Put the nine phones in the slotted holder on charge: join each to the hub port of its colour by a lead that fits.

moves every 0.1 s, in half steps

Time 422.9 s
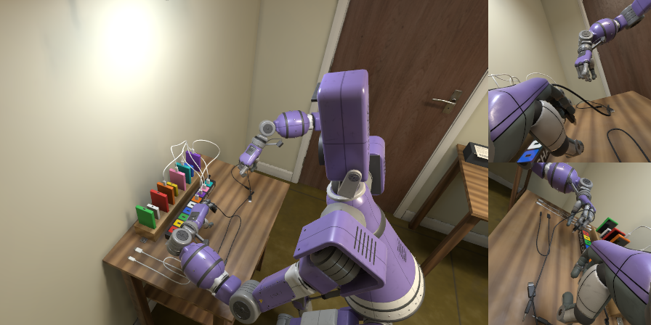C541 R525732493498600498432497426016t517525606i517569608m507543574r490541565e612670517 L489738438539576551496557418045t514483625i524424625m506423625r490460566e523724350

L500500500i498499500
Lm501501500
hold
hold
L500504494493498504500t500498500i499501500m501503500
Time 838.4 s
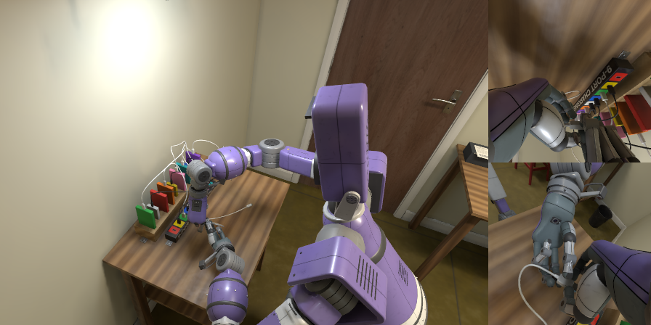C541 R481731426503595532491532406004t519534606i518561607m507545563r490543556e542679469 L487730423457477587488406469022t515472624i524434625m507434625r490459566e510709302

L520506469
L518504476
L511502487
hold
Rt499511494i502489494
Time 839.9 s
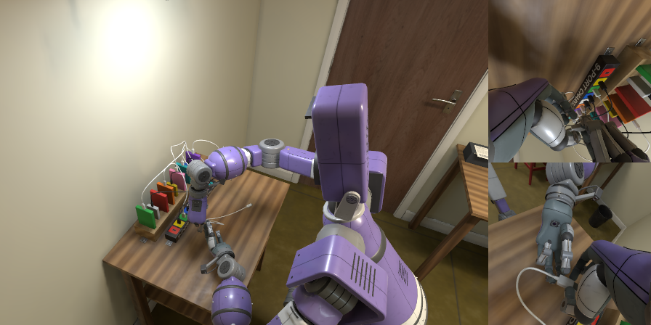C541 R481731426503595532491532406004t517535606i518562607m507545563r490543556e542679469 L486731422464467587506406467020t515470624i524436625m506436625r490460566e515714301

Lm500505500
L499498502t500495500i500506500m500505500
Lt500496500i500506500m500505500
L498500501t500496500i500506500m500505500
Lt500496500i500506500m500505500
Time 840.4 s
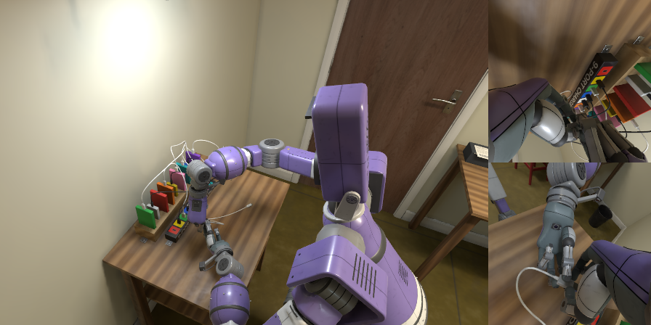C541 R481731426503595532491532406004t517535606i518562607m507545563r490543556e542679469 L485731424464467587507406467006t515465624i524444626m506443626r490460566e514714302

Lt500496499i499503499m500502499
Lt502482493i497508496m499508495r500500498
Lt504470485i496514493m499514492r500500497
Lt505466482i496517492m499516491r500500497
Li496518492m499516491r500500497
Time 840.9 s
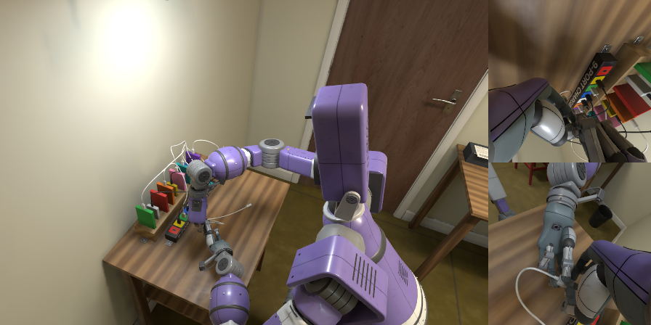C541 R481731426503595532491532406004t517535606i518562607m507545563r490543556e542679469 L485731424464467587507406467002t515462624i523445625m506444625r490460563e514714302

Lr500500497
Lr500500497
Lm496516491r500500497
hold
Lr500499497
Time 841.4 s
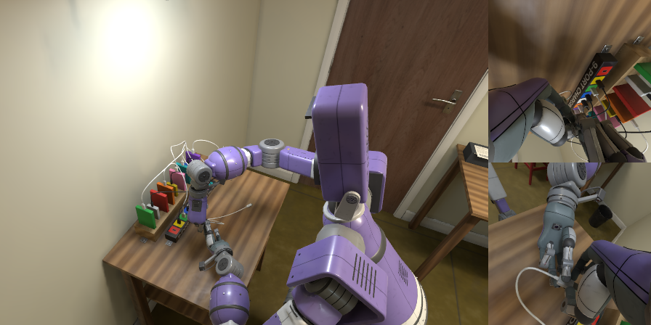C541 R481731426503595532491533406004t517535606i518562607m507545563r490543556e542679469 L485731424464467587507406467002t515462623i522445626m506444625r490460559e514714302

hold
hold
Lr500499499
hold
hold
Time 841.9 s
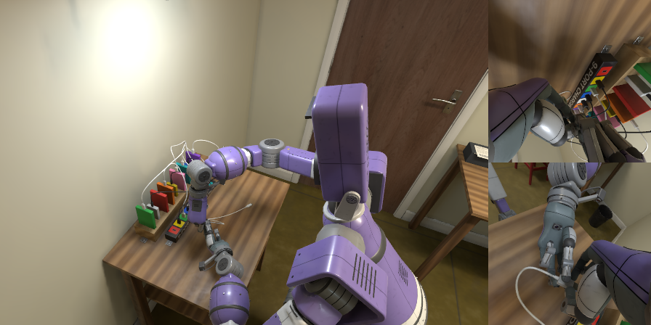C541 R481731426503595532491533406004t517535606i518562607m507545563r490543556e542679469 L485731424464467587507406467002t514462623i522445626m505445625r490458556e514714302

hold
hold
hold
hold
Rt501506498i501494497
Rt501500500i500499500
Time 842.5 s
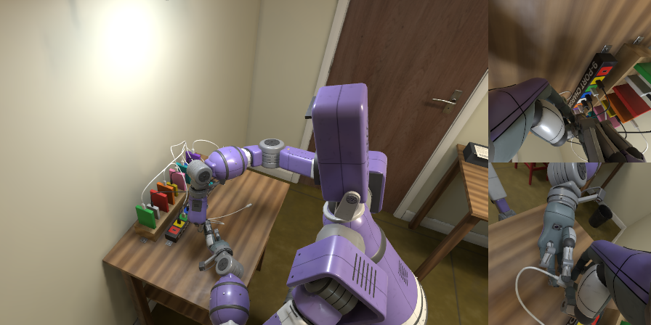C541 R481731426503595532491532406004t517534606i518561607m507545563r490543556e542679470 L485731424464467587507406467002t514462623i522445626m505445625r490458556e514714302

Rt500499500i500501500
Rt500498500i500502500
Rt499497501i500503500 Lt504468484i498519491m500515492r500499500
Rt499497500i499503500
Rt499494500i499505500m500499504r500498504
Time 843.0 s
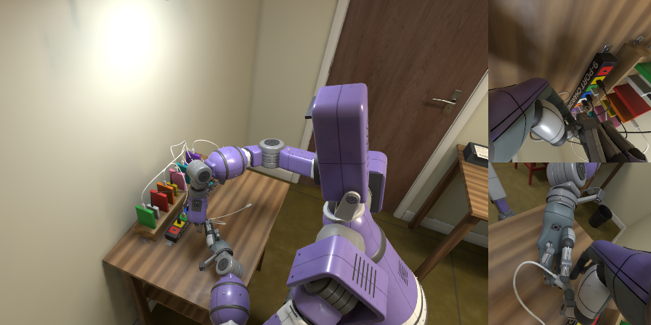C541 R481731426503595532491532406010t517530607i517565608m507545563r490543556e542679469 L485731424464467587506406467001t514461623i517444626m501447624r490457556e514714302

Rt500495500m500499506r500499505 Li502523489m504512494
Rm500500506r500499505
Rm500500506r500499506
Rm500500505 Lt503468484i499520490m501514492
Rt500499500m500499504r500499504
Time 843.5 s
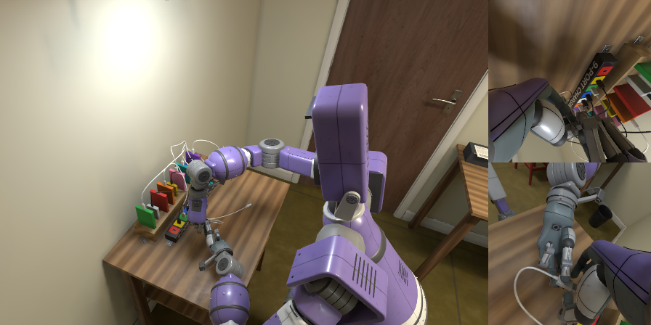C541 R481731426503595532491532406016t517526607i517568608m507544572r490541565e542679469 L485731424464467587507406467002t515462624i522445625m508445625r490457556e514714303

hold
Li498517492m496516490
R496494499
R491484496 Li496515493
R487472504 Lt505467483i494511495
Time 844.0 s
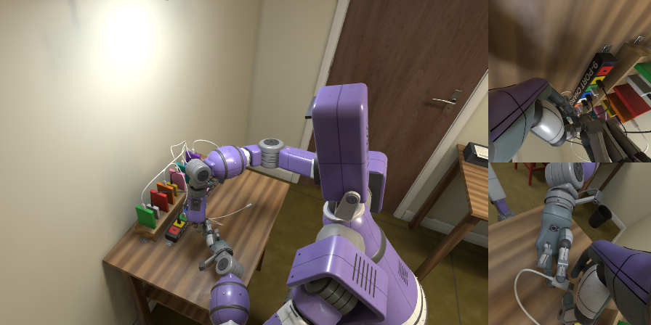C541 R480729426503595532492532406016t517525607i517568608m507543574r490540566e541679469 L485731424464467587507406467001t511462623i525447625m505444625r490457556e514714302

R488464518
R499460542498502501500 L498500501503498495500t508467484i496514494m500517491
R513458567496508501500 L494502502506494486500
R535470588491518505500 L488502503514490475500t509468483m499518490
R559494593486528508500e597508585 L483502505519488465500
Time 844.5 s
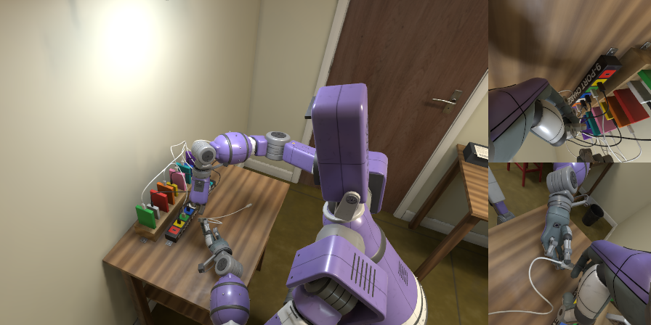C541 R483721440503596528483528406016t517525607i517568608m507543574r490540566e547675476 L483731424456466583497408461001t512462623i524447625m507444625r490457556e515715303

R577518590481536507500e622518588 L479502508524486458500
R586526590479540508500 L477502508526484451500i496516493
R586528590479540508500 L475502507529482448500
R586528590480538510500 L473500508529482446500
R582526585479536508500 L475500507527484449500t509468484i496517492
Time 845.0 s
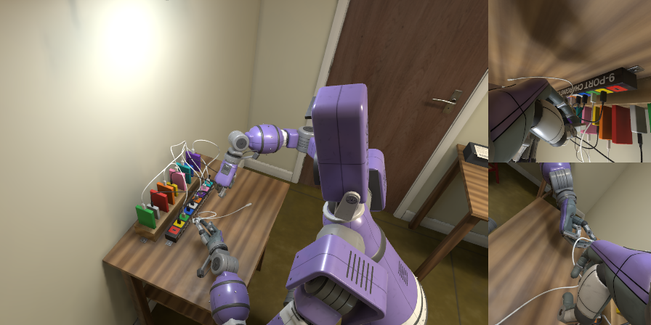C541 R504727463502600509450509414016t517525607i517568608m507543574r490540566e581679495 L476731425431473567468428438001t512461623i525446626m506444625r490457556e520721307

R579526582481536507500 L473500506527484449500
R568522572483532507500 L473500506529482448500
R551518554487524506500 L473500508527482449500t509470484i492511495
R533512536493516504500 L473498508529482448500t508476489i493508496m500515492r500500499
L471498506527482449500t508479491m500514493
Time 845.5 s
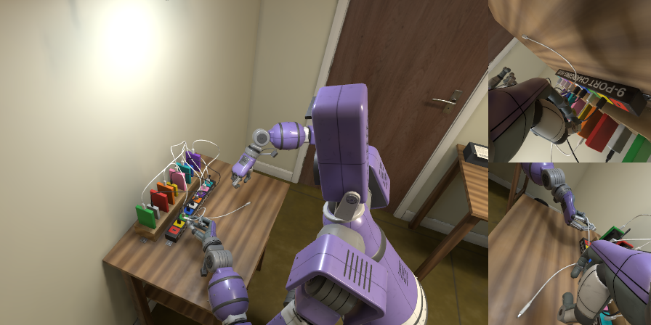C541 R518732477497600498432497426016t517525607i517568608m507543574r490540566e605676498 L468732426414494551454466418000t519456622i524448625m506445625r490457556e524726313

R503500503 L471498506527484449500t500482492i496511495e519518532
L471498506529484448500e518516534
L471500506528484451500
L471506506524484454500
L469516509519486464500
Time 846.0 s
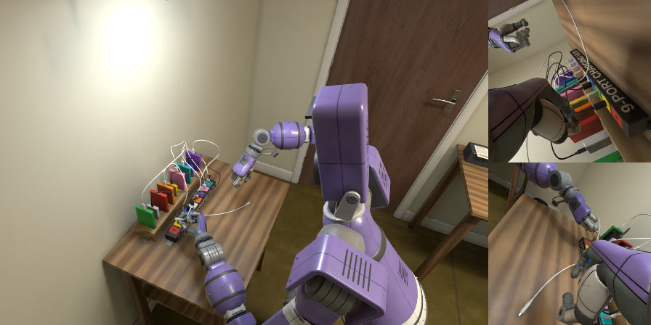C541 R518732477497600498432497426016t517525607i517568608m507543574r490540566e606676498 L460734428411522540460505409000t518457622i523448625m506445625r490457555e528730321

L471536508512492478500
L476546509506496490500
L479550506
L485536506
hold
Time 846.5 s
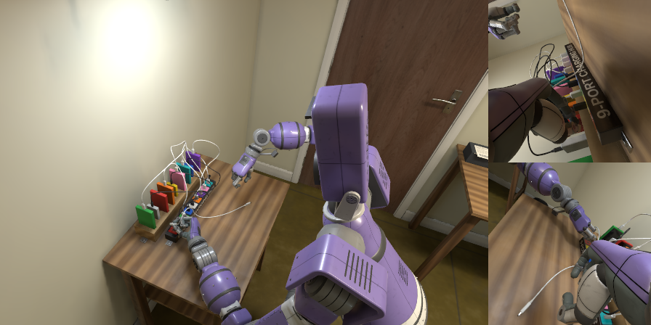C541 R518732477497600498432497426016t517525607i517568608m507543574r490540566e606676498 L455744429412527539463511408000t518457622i523448625m506445625r490457555e526729325

L498504501
L500500500
hold
L508498498t500484493i498510496m500511495
L519492493t499487495i499509497m500509496
L534488488t499489495i499508497
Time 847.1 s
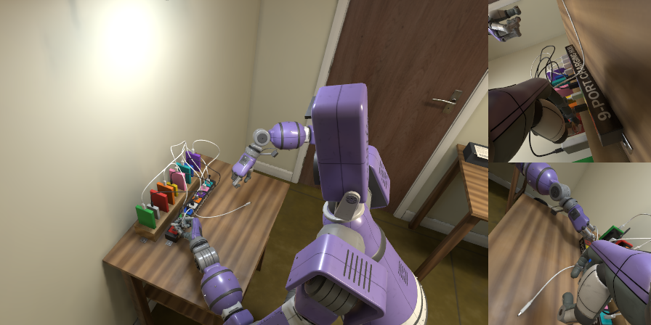C541 R518732477497600498432497426016t517525607i517568608m507543574r490540566e606676498 L457743428412527539463511408000t518457623i524449625m506445626r490457555e527730324

L542488488t499489496m499509496
L553488487t499490496
L562488485t499491497i498505498m500508497
L570488484
L575488485
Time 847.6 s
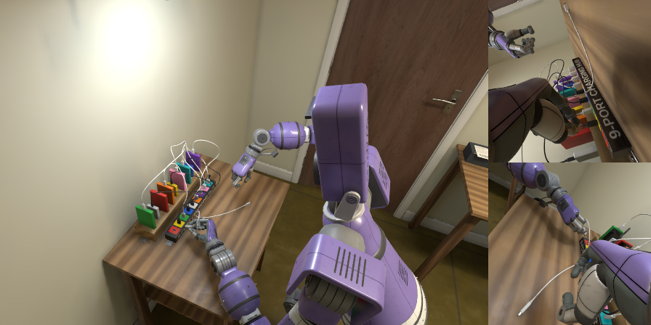C541 R518732477497600498432497426016t517525607i517568608m507543574r490540566e606676498 L473740425412527539463511408000t517458623i524449625m506444626r490457555e540735321

L567490487m500508496e568516491
L553492489e556510493
L535494492e536506496
Le516502498
hold
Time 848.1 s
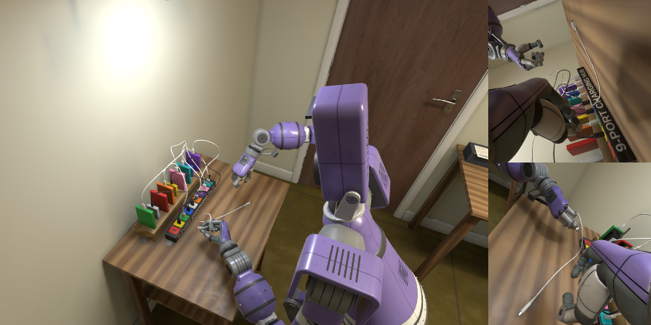C541 R518732477497600498432497426016t517525607i517568608m507543574r490540566e606676498 L482738423412527539463511408000t517458623i524449625m506444626r490457555e552737319

R500500500
hold
hold
R485494483501494498500 L502500499491502505500
R467488466507484496500e448508500 L502498501480506512500
R446480442513476494500 L500496500473506516500
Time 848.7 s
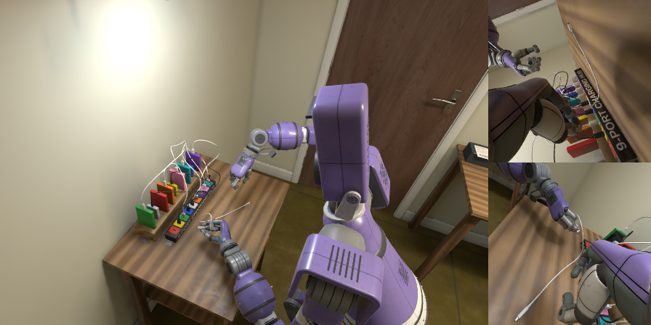C541 R515731473499600500436499423016t517525607i517568608m507543574r490540566e601677498 L483738423411526539461504408000t517458623i524449625m506444626r490457555e550737319

R432476428516470491500 L500494500470508519500
R422472416518464491500 L502494501466508520500
R417470411520462490500 L502494501463508523500
R414468410520460490500e355490451 L504494501463510523500
R416466407520460490500e356478439 L504494499461510523500e468492511
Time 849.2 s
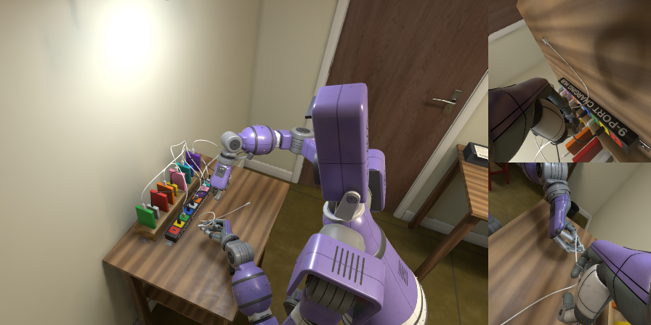C541 R496724454504599516463517409016t517525607i517568608m507543574r490540566e569679491 L483736423410520538457469415000t517458623i524449625m506444626r490457555e543735320

R419468413519462493500e367472427 L502494499461510523500t499489496i498506498m499509496
R427472419517466493500 L502492501463510523500
R440478434515472494500 L502492501461510523500
R457486452511480495500 L502494499462508521500t499487495i498507497m500510495
R478492475506488498500 L502492501462508521500
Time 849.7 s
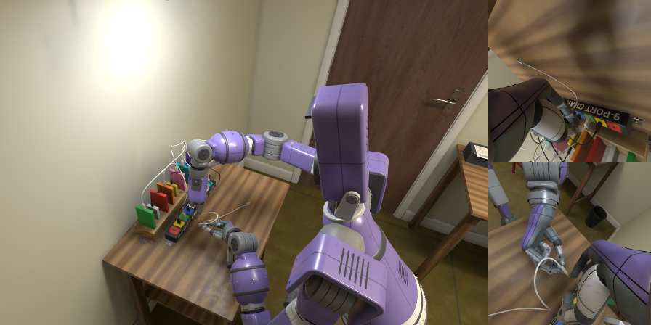C541 R479717436504595531490531406016t517525607i517568608m507543574r490540566e542673472 L484735423409515540461435435000t517458623i524450625m506445626r490457555e534733323

R493496491 L502492501461508523500
L504492501461510523500
L504494499463510523500
L502494499463508523500
L502494499461508523500
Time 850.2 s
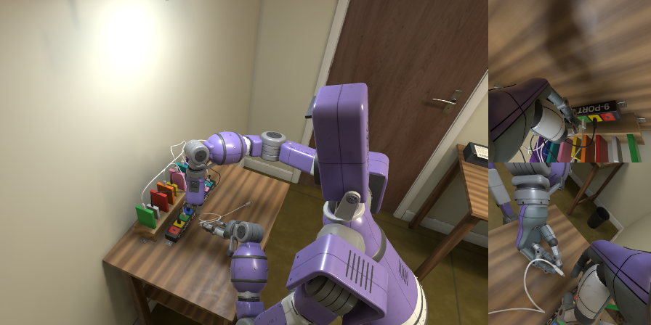C541 R478717434503595532492532406016t517525607i517568608m507543574r490540566e541672471 L485733423410510542473410465000t517458623i524450625m506445626r490457555e526729329

L502494501461508523500
L502494499461510523500e481490528
L502494499462508521500
L502492499463508523500
L502492501463508523500
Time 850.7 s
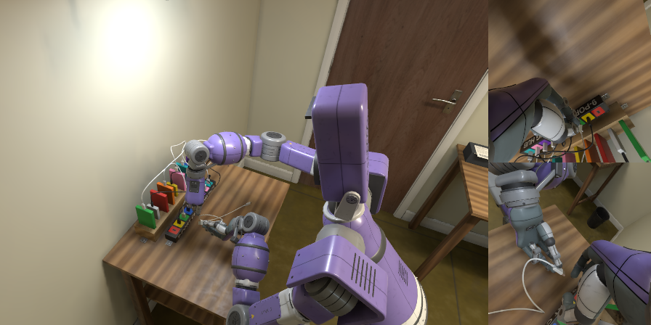C541 R478717435503595532492532406016t517525607i517568608m507543574r490540566e541672471 L485731423412507546491400499000t517458623i524450625m506445626r490457555e521726336

L502492501463510523500
L502494499464508520500
L500494500466508520500
L500496500471506516500
L502494499477506515500
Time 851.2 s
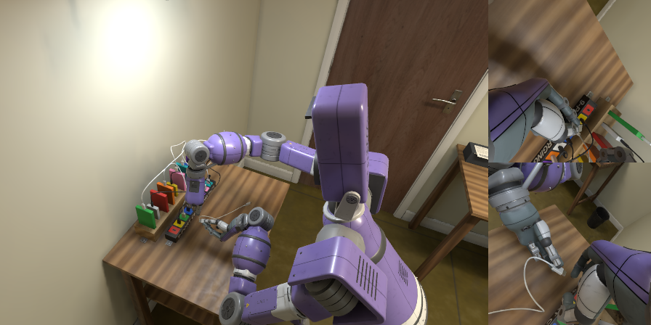C541 R478717435503595532492532406016t517525607i517568608m507543574r490540566e541672471 L486729423414506551510405529000t517458623i524450625m506445626r490457555e516722341

L502498499486502508500
hold
hold
hold
R497514490499502498500
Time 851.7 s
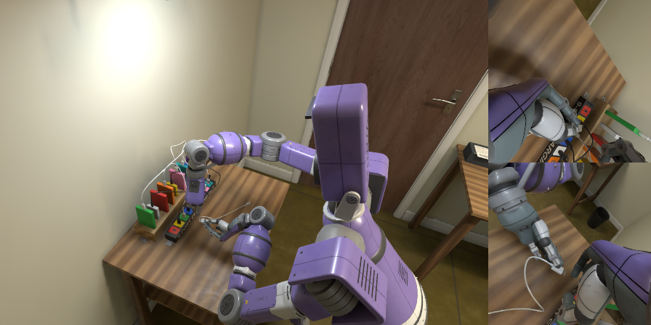C541 R478717434503595532492532406016t517525607i517568608m507543574r490540566e541672471 L486729423414507551514407535000t517458623i524450625m506445626r490457555e515721343

R498530478501504496500
R497548466500506494500
R497552461500506492500
R502548470498506494500
R507538481499504496500
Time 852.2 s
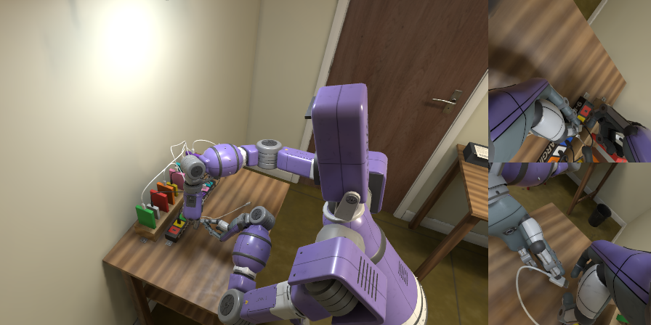C541 R478728427510594531489532406016t517525607i517568608m507543574r490540566e539678466 L486729423414507551514407535000t517458623i524450625m506445626r490457555e515722343

R511528495
R513520501t501503500i501497500e507504509
R509512504t501505500i501495500
hold
Ri500495500
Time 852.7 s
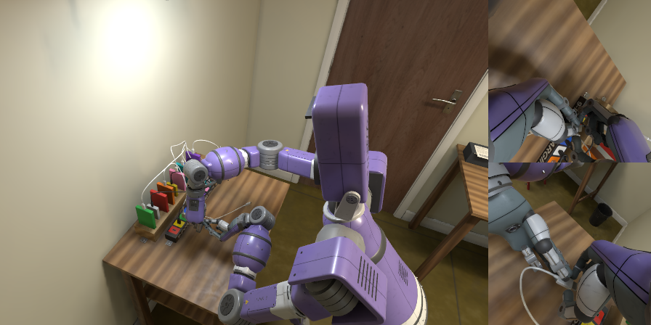C541 R481732427511594531489532406009t518530607i518564608m507543574r490540566e540679467 L486729423414507551514407535000t517458623i524450625m506445626r490457555e515721343

Rt500502500i500495500
Ri501495500
Rt500502500i500499500
Rt500503499
Rt500504499i500501499
